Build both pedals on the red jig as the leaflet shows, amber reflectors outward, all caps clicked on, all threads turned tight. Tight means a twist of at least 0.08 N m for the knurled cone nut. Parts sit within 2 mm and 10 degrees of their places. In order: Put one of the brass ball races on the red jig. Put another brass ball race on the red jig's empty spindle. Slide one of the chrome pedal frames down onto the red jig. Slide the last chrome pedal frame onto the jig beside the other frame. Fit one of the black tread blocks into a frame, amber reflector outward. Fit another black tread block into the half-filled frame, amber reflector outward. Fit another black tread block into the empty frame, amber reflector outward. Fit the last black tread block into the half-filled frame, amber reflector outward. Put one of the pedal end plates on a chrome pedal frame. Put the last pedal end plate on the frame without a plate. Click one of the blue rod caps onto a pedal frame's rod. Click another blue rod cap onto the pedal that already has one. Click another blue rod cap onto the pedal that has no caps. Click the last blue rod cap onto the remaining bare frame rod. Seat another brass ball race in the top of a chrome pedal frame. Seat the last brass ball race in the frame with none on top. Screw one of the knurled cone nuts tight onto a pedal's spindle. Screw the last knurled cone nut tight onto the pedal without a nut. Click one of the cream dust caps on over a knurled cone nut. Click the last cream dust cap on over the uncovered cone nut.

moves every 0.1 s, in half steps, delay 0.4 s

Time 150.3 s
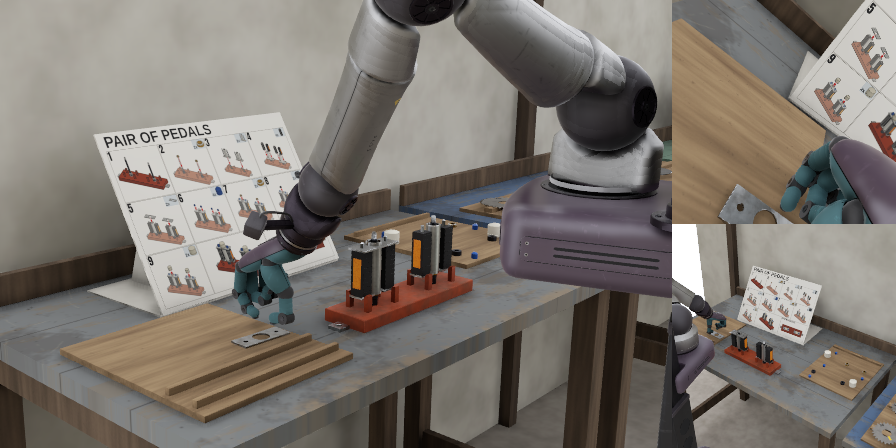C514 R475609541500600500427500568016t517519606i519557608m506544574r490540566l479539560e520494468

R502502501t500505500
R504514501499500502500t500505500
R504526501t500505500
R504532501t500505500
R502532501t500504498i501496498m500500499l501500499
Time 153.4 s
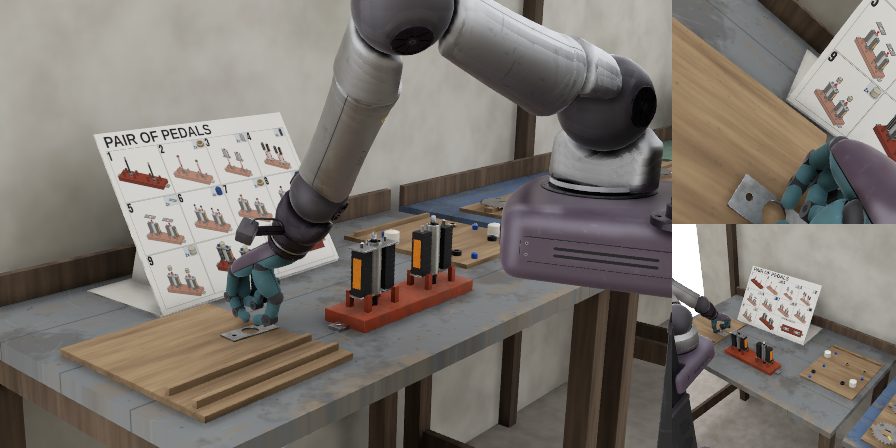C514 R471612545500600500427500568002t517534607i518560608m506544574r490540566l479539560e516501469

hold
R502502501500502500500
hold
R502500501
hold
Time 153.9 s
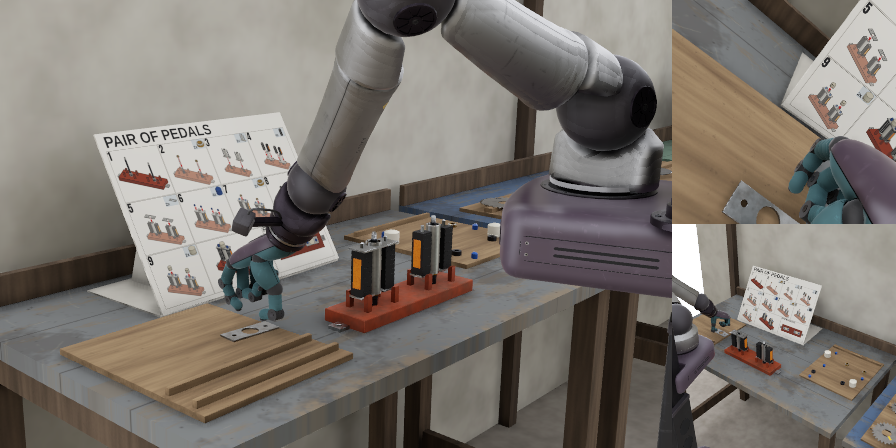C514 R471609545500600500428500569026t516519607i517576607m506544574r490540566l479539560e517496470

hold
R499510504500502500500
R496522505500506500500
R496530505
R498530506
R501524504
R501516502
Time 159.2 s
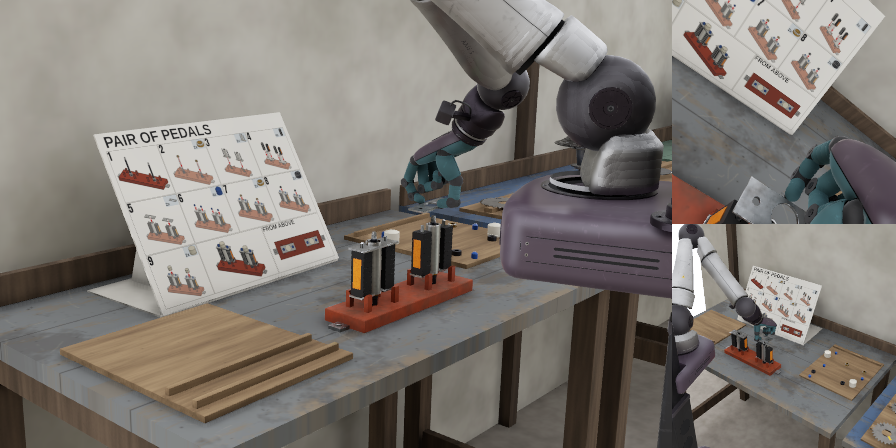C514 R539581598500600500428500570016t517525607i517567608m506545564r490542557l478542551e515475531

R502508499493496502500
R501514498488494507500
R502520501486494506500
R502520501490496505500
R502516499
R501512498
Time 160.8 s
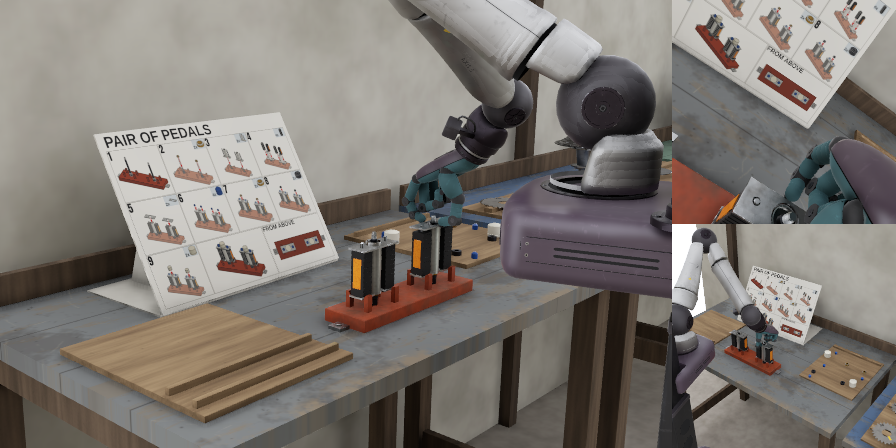C514 R539589598497600493426502567016t517525607i517567608m506545564r490542557l478542551e514481542

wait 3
Rt499502499i500497499
R502498501t500499500i500499500
R502494501t500498500i500502500
R502492501t500495500i500505500
R502488501t499494500i499508500m500499503r500499502l500499501
R500484500m500499506r500499504l500500503
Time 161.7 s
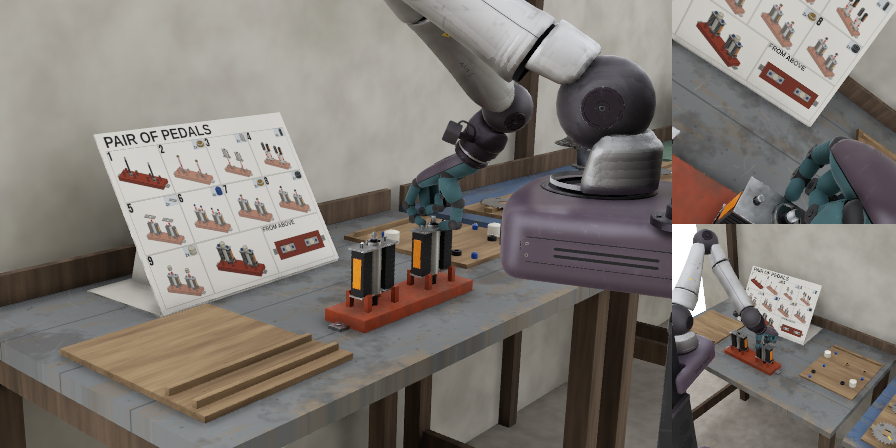C514 R539590598496600493426502567016t517525607i517567608m506545564r490542557l478542551e513482543

R502478501m500499507l500499504
R503470503m500500506r500497504
R506468523m500500505r500499505l501497504
R507470546l501498503
R510488578502500499500r500501504l501499503
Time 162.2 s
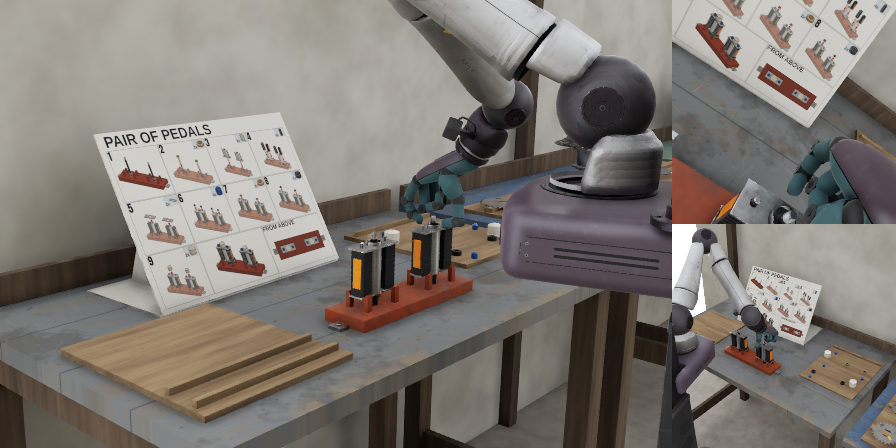C514 R539589598497600493426502567025t516519607i517574608m506544566r490541558l478541552e514480542

R513510604r500500502e501540575
R515532617504500499500r500500501l500500502e499560594
R517544624504500499500l500500501e503570601
R518552622504500499500e510572599
R519554620505500497500e514572592
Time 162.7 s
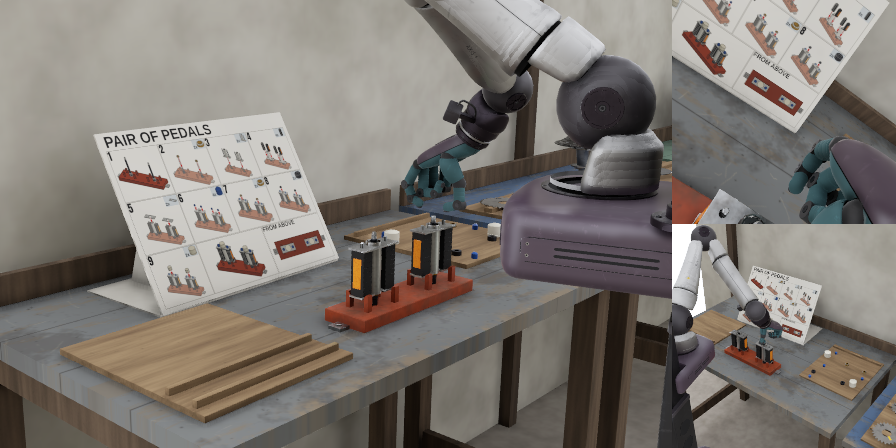C514 R540583605497600493426502567026t516518607i516575608m506543574r490540565l479539558e516477543

R517556620507500498500e520576587
R515558619507500498500e526576583
R515560619507500498500e530578580
R516558615e536576575
R514550602504500499500e537568565
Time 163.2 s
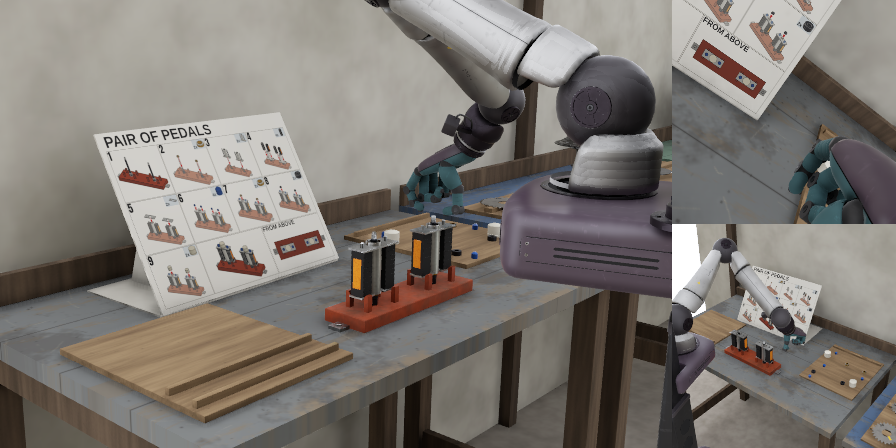C514 R543592630498600495426502567026t516518607i516575608m506543574r490540566l479539560e518491564

R512542585504500499500e533558551
R508530563
R506520543
R502512528
R504506516
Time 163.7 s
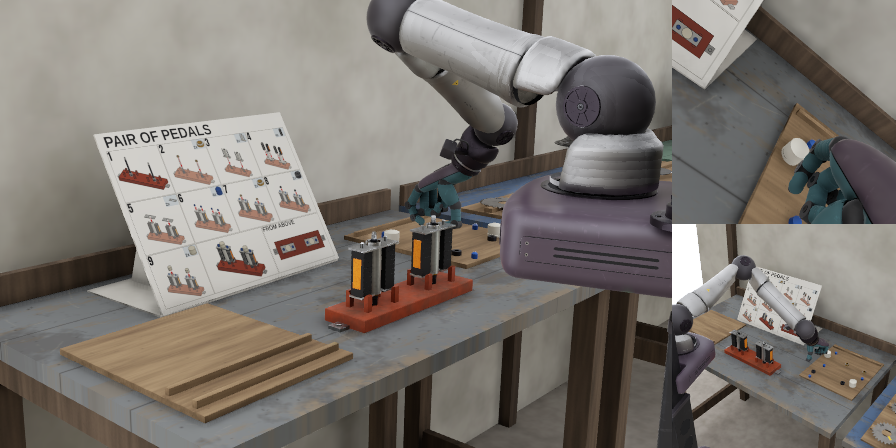C514 R546603653500600498426501567026t516518607i516575608m506543574r490540566l479539560e524507580

R502502509
R501500502
hold
hold
hold
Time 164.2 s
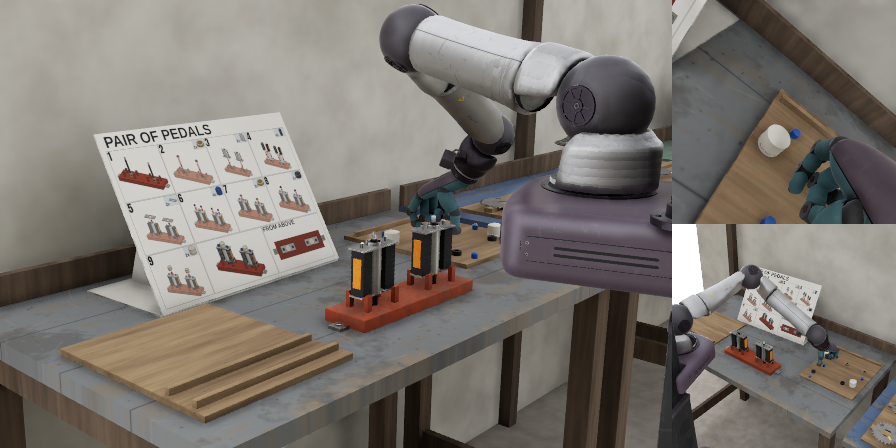C514 R547609665500600499426500567026t516518607i516575608m506543574r490540566l479539560e528513586

hold
hold
R501496496
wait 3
R501502496t501505500i501495500
R501506496
R501508496i500495500
R501508498i500495500
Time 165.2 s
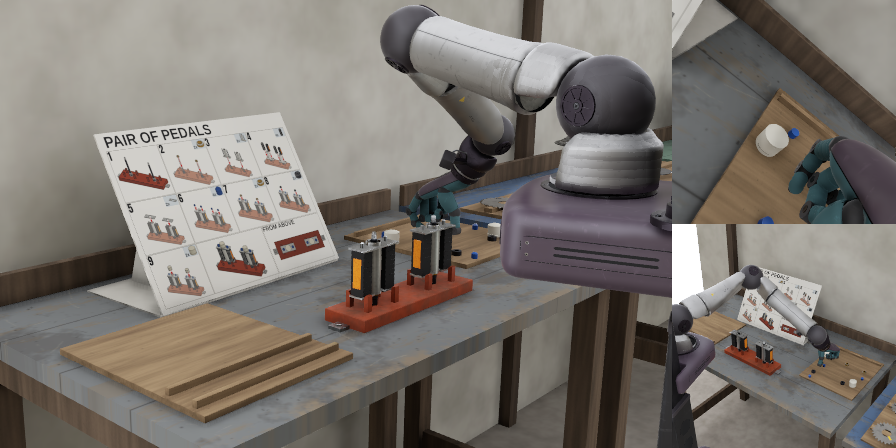C514 R547609665500600500426500567026t516518607i516575608m506543574r490540566l479539560e529513586

R501512498i500495500
R501516498t500502500
R501522496t500503500
R501524496t500504500
R501522496t500501499i500498499
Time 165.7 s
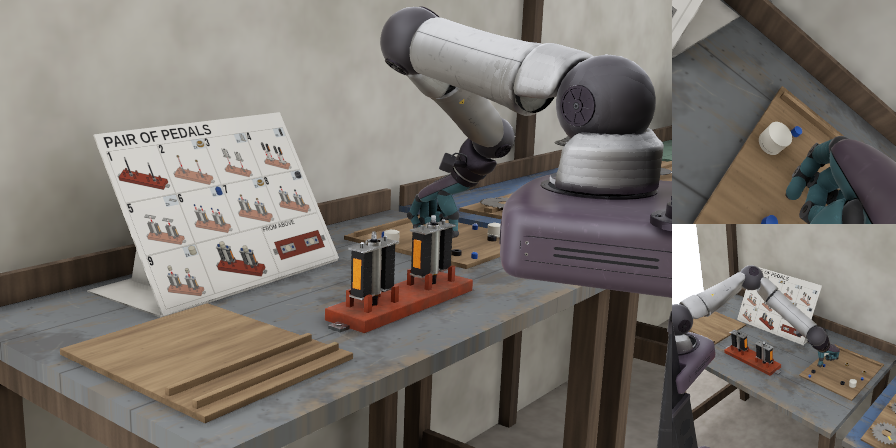C514 R547611665500600500426500567018t517523607i517568608m506543574r490540566l479539560e529514586

R501516498t500506497i501493497m500500498r500500498l500501498
R501510498t500502499i500498499m499500500r500501500l501500500
Rt501506498i501495498m500500498r500500498l501500498
Rt500499502i499504502m500500502r500500501l500500501
Rt500498501i499504502l500500501
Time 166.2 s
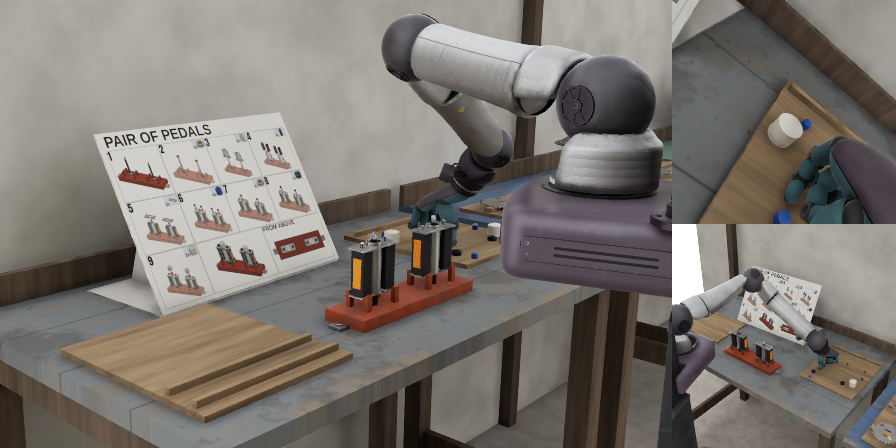C514 R547615665500600500426500567013t517527607i517565608m506543574r490540566l479539560e529517587

Ri499505502
Rt500498501i499504502
R501498498t500504500i500496501
R501496498
hold
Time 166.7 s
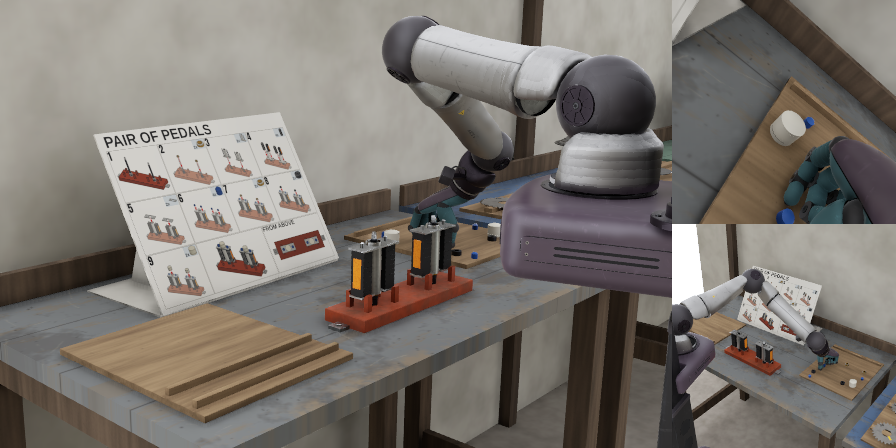C514 R547616665500600500426500567009t517529606i518564607m506543574r490540566l479539559e529517588

Rt500503500i500495500
Ri500495500
Rt500498500i500495500
Rt500499499i500499499
Rt501502498i501498498m500500498r500500499l500500499
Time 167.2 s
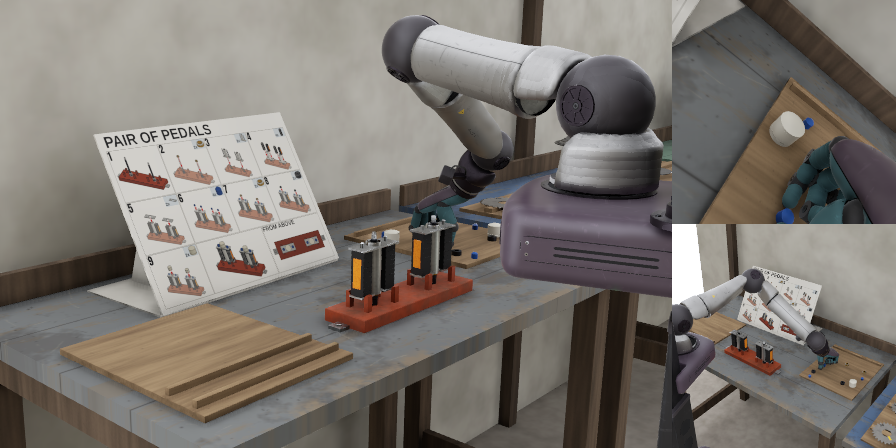C514 R547616665500600500426500567004t517533606i518560608m506543575r490540566l479539560e529517588

R501494498t501506497i501497497m500500497r500500497l500500497
R501486498i501496498m500500497l501500497
R500472494t500503500i500496499m500500497r500500497e492488491
R500460485m500500497r500500497l501501498
R500446466t500503499m500500497l500500498
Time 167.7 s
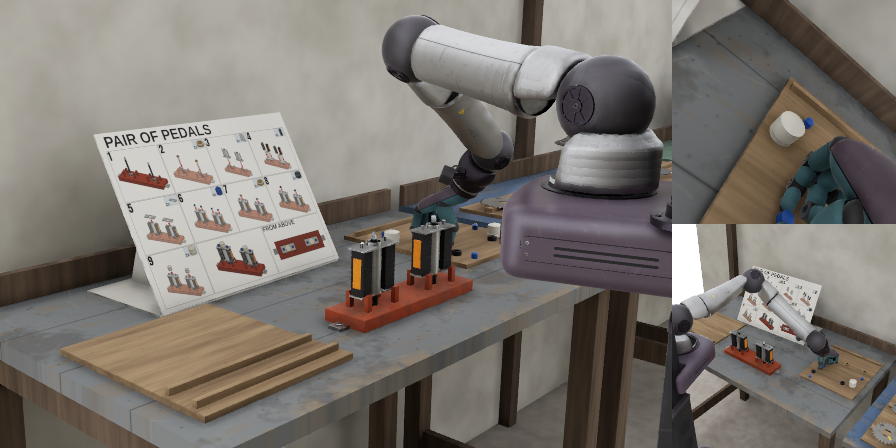C514 R547616665500600500426500567002t518533605i519557607m506543574r490540565l479539559e529517588

R499434441t500505498i501495497m500500497r500500497l500500498
R497428413m500500497r500500497l500500498e463430443
R496428394i501494497m500500497l500501498e460424432
R495432382t501506498m500500497r500501497l500501498e460424423
R495434377i501493497m500500497l500501498e466424419
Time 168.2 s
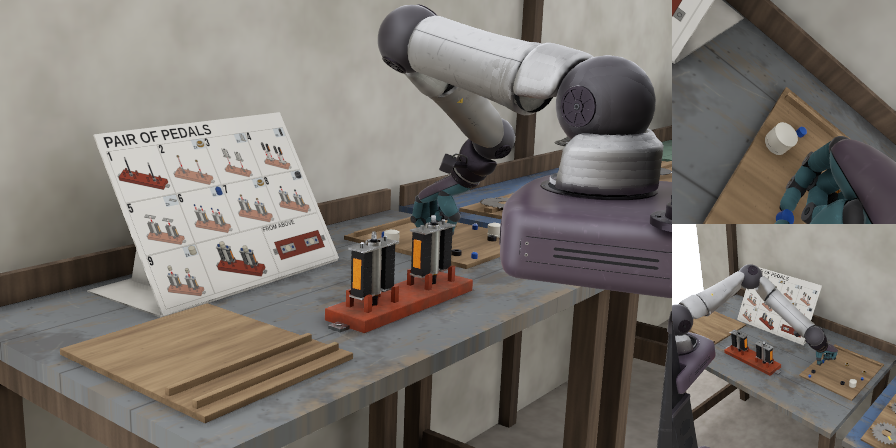C514 R547611663500600500426500567001t518534606i518557608m506543569r490540561l479540555e528513585

R494438373m500501498e471426414
R496440374t501506497m500501498r499501499l500501499e475426409
R496444372m500501499e482428405
R497448370e488430400
R495458375r500502499e493438404
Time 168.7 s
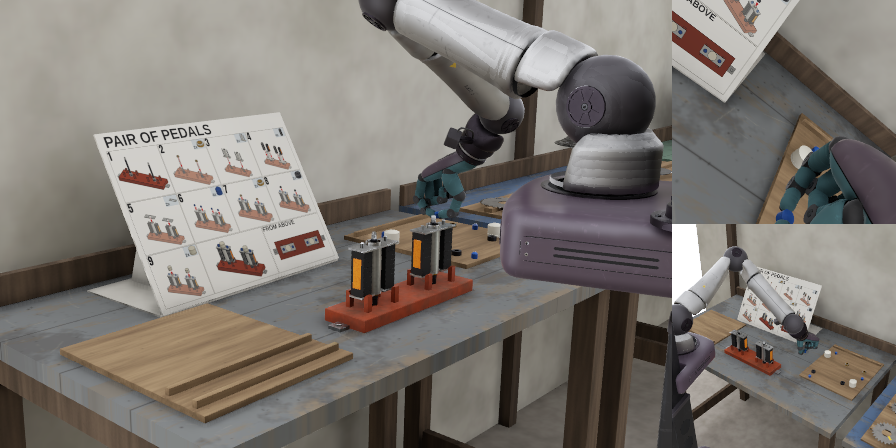C514 R546596642500600501426500567001t517534606i518557608m507544565r490541557l479540552e520498571

R495472390
R498488414
R501504442
R501514467
R500516485
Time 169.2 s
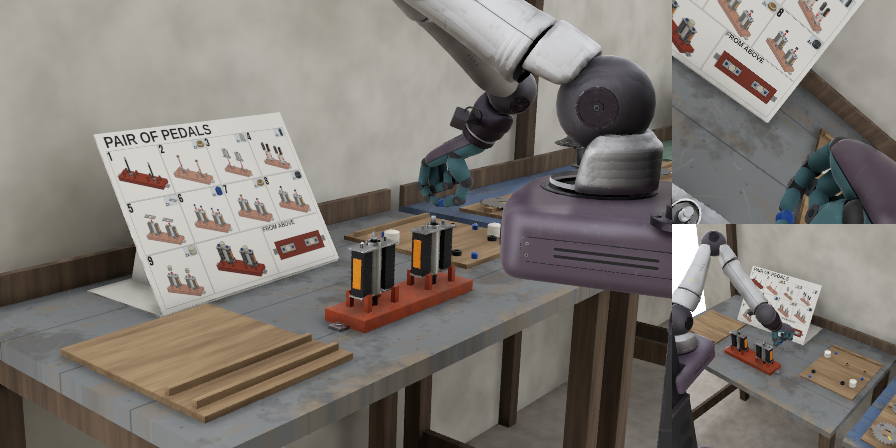C514 R545584613500600501426499567001t518534606i518556608m507545563r490542556l478541551e516482551

R501514496
hold
hold
hold
hold
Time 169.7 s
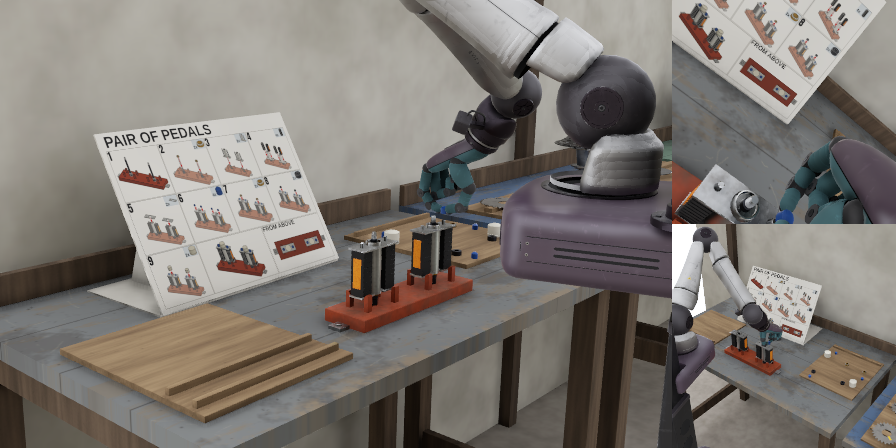C514 R544585603500600500426500567001t518534606i518556608m507545563r490543556l478541551e515479544

hold
hold
R502500501
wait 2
R502502501504500501500
R499504502508500502500
R499506502508500502500
R502508501506500502500
R502508501
R502508499
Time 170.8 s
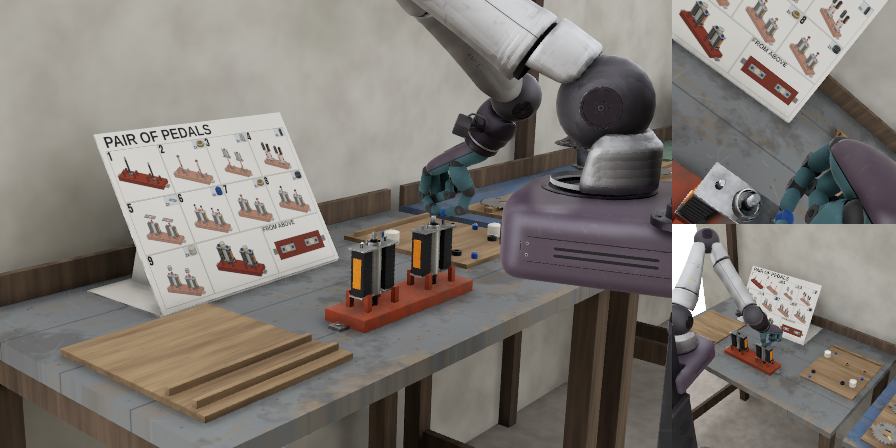C514 R544586604500600500426500567001t518534606i518556608m507545563r490543556l478541551e515480545

R502508501
R502508499
R502508501
R502506501
R502504501
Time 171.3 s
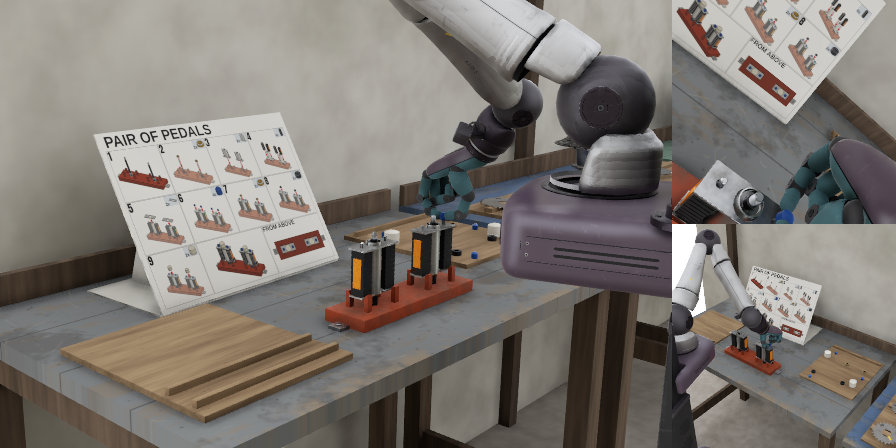C514 R544588604499600504426497567001t518534606i518556608m507545563r490543556l478541551e514482546

hold
hold
Rt500504499i501495497
R501498498t500501499i500498499
R501494498t500499500i500501500
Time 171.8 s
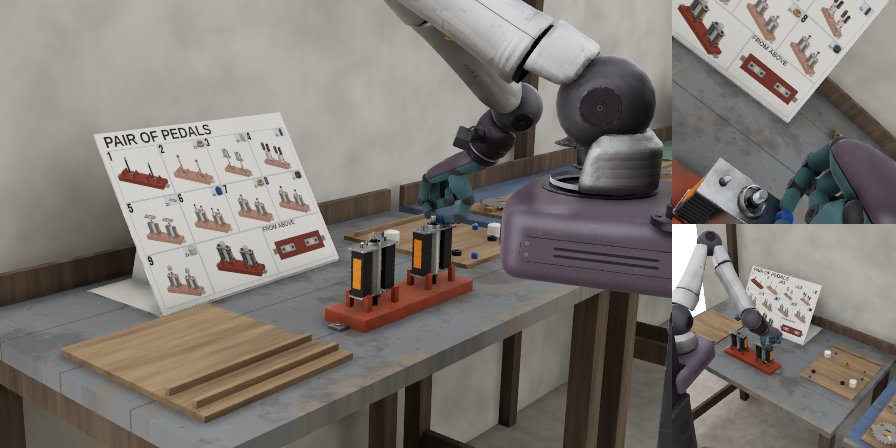C514 R544589604499600504426497567001t518534606i518556608m507545563r490543556l478541551e514483547

R502488499t500496500i499503500
R502484501t500494501i499505500
R502482501t500494501i499507499m500499505r500498504l500499501
R502486499t500499500i500505499m500498507l501498505
Ri500502500m500499509r500498507l500499504
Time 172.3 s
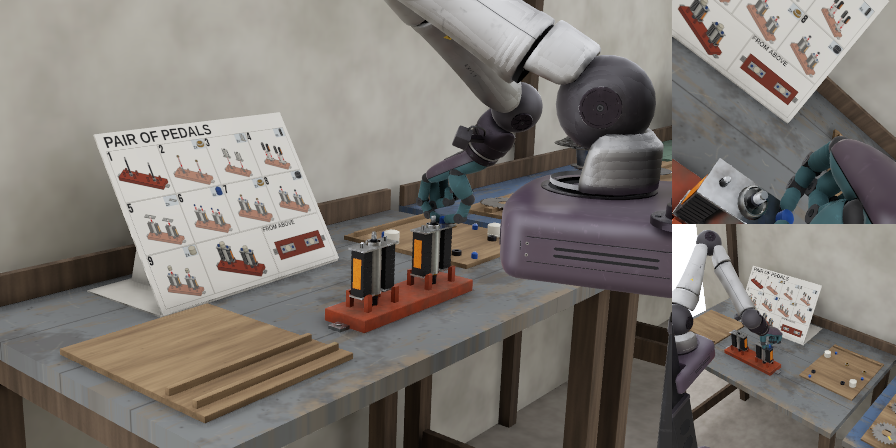C514 R544589604499600504426497567002t518534606i518557609m507545563r490543556l478541551e514483546

Rt500502499r500500504l500499503
Rm500501504r500500502l500500502
Rt500501500r500500502
Rr500500502l501500502
R502498501t500505500i501495499m500500501r500499503l501499503
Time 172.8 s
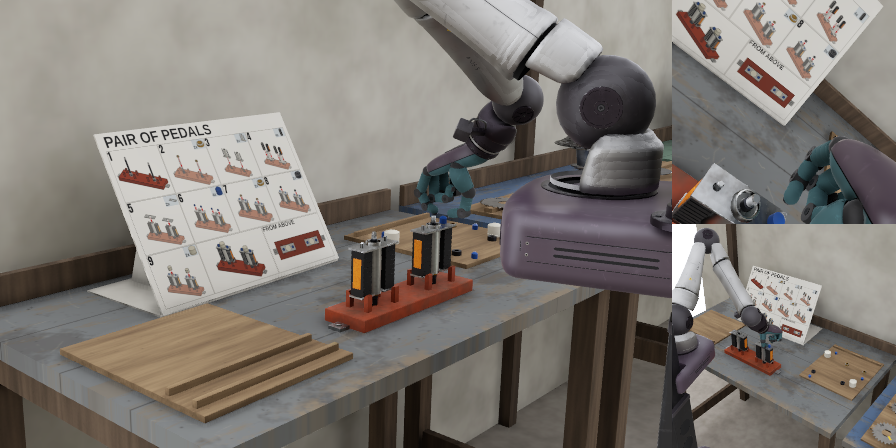C514 R544586604499600504426496567010t518529607i518564608m507543570r490541560l478540555e515480545

R502496501499500502500
R502498501i501495500l500500502
R502502501497500503500t500502500i500496500
R502506501
R502506501t500498500i499500500
R502508499t500505497i501494497m500500499r500500499l500500499
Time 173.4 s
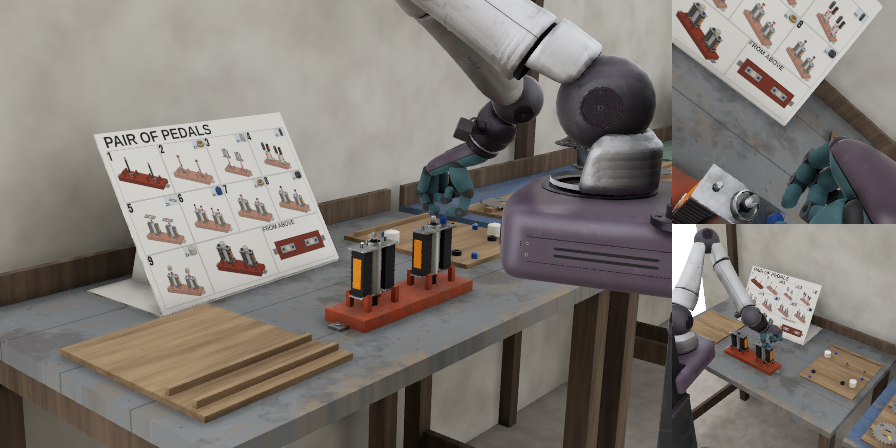C514 R544586604499600504426496567003t518534606i519560607m507544574r490540566l479539559e515480545

R503510497t500503500i500499500m499500500r500500501l501500500
R503512497t500505497i501494497m500500499r500500499l500500499
R503516497t500502499i500497499m500500498r500501498l500500498
R503520497t500501500
R506522495i500498500m500500498
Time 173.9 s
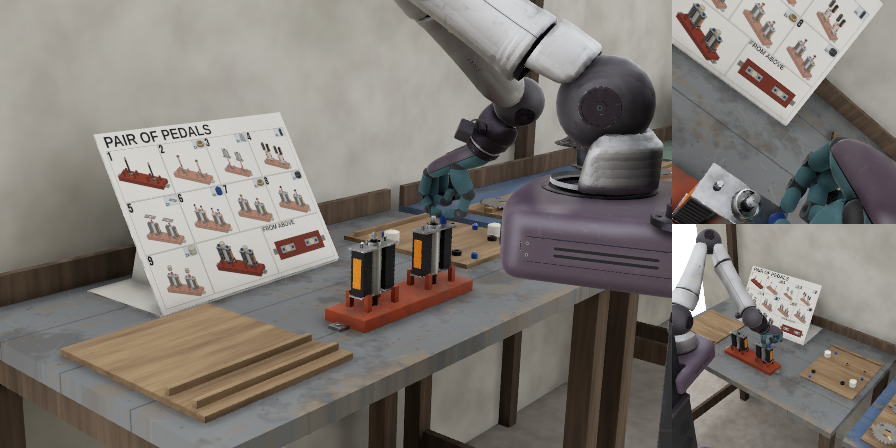C514 R544587604498600503426496567000t518536605i519555607m507544574r490540565l478539559e515481547

R506524495r500500499
hold
hold
Rt501502500
hold
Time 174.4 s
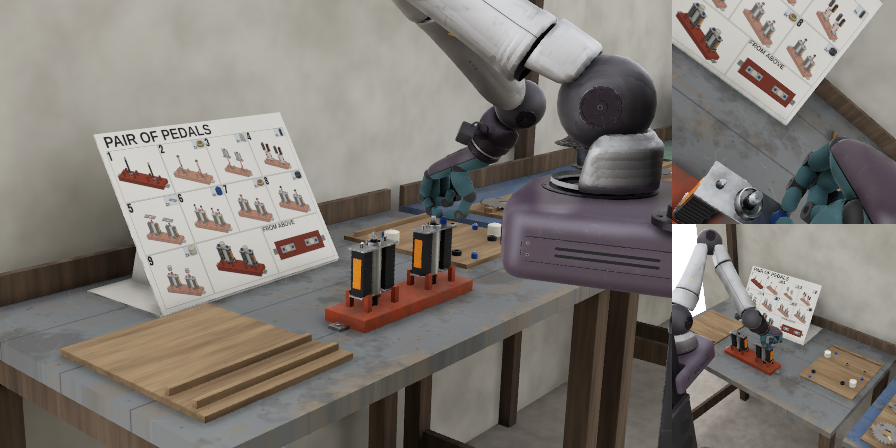C514 R545588604497600503426495567000t518536604i519556605m507544571r490541564l478539557e515482548

hold
R501522496
R503524497
R503528497
R504528495
hold
R501528496i500496503
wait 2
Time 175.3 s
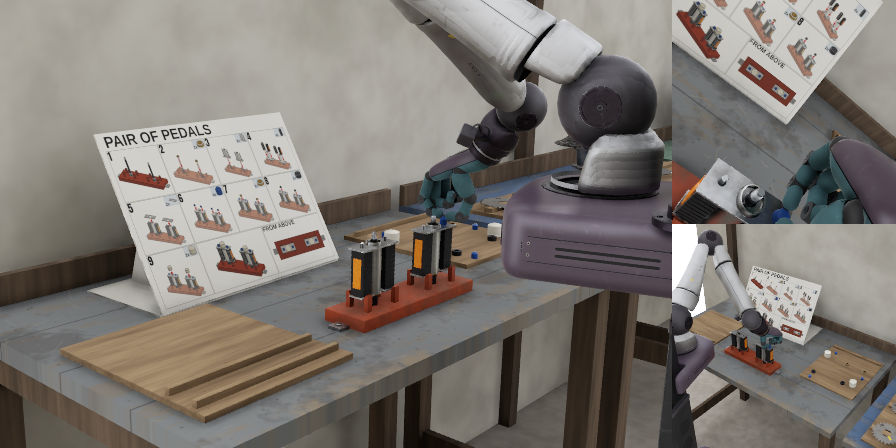C514 R545589604497600503426495567000t517536604i519557603m507544571r490541563l478539557e515482548

R503530497
R504534495
R504534495
R504536495
R504536495
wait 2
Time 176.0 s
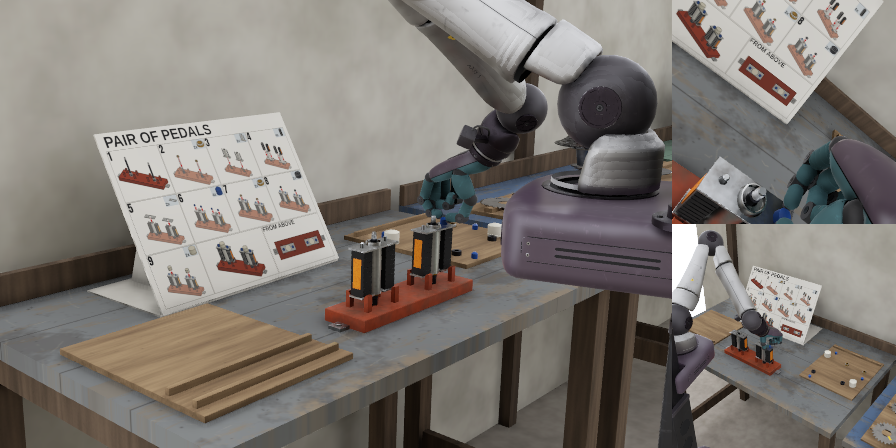C514 R545589604497600504426495567000t517535604i519557602m507544571r490541563l478539557e515483549

R504526495i500496504
R504516495t500500501i500498501
R504506495t500499500i500501500e495506496
R503496497t500497500i500502500e497498491
R505482504e503490490
R511472514500504500500
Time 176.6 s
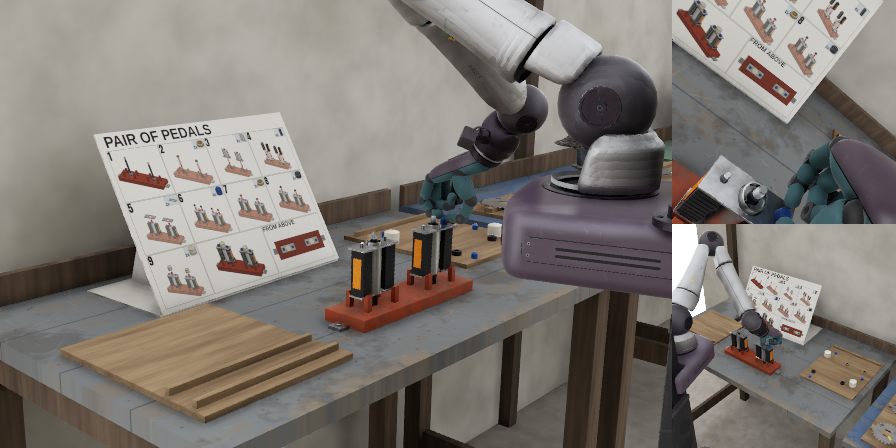C514 R545589604496600504426495567000t518536603i519558601m507544571r490541563l478539557e515483549

R522482538500512500500t500497501i499501502m500500501r500500501l500500501
R530502559498520499500t500496502i499503504m500500502r500500502
R536524575498530499500t500496503i499504505l500500502
R537536580498538499500i499504504m500500502r500500502
R539544578501544498500l501500501
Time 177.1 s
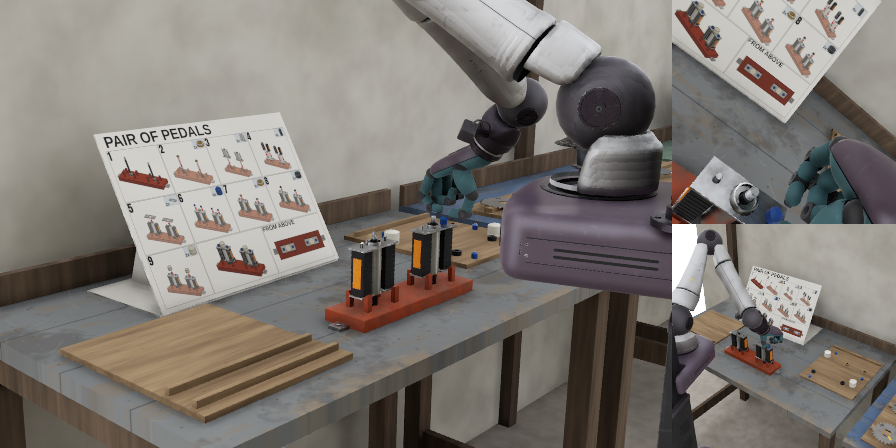C514 R546587605498600503426496567004t517533603i519560601m506544571r490541563l478539557e515482548

R538546576501544498500i499502501
R538548576499544498500
R536550575498544499500
R536550575498546499500
R537550573500544500500
